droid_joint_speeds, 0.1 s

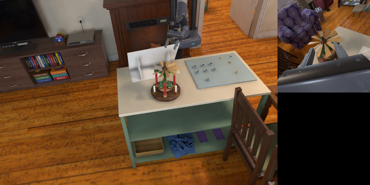R joints 16 29 83 -63 21 -108, 647 -244 330, 69 -53 -49, -61 -79 0, 60. Torso joints 500. Base. Camera 1956 -533 1112, -75 1 -67, 11 99 -11

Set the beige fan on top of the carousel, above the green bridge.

done
